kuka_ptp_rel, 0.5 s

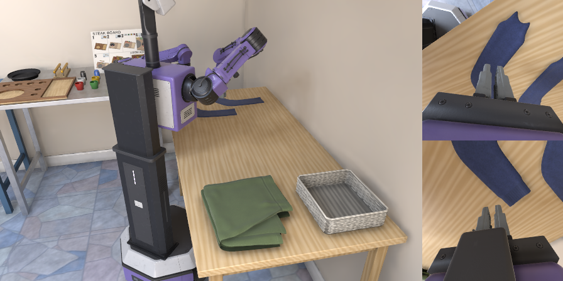R joints 136 30 44 113 -37 -73 -12, 443 -129 128, 0 0 -100, 100 1 0, 12. L joints 76 38 109 113 36 132 115, 432 101 128, 0 1 -100, 100 1 0, 12. Torso joints 667. Base. Camera -1090 -933 815, 76 44 -49, 49 -87 -2

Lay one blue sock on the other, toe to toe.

R: PTP_REL {A1 0.82, A2 0.20, A3 0.04, A4 1.01, A5 -0.06, A6 0.12, A7 0.60}
L: PTP_REL {A1 -0.01, A2 0.38, A3 0.21, A4 1.05, A5 -0.05, A6 0.19, A7 0.49}
SET_base({forward 32.1, left 0.0, turn_left 0.06})
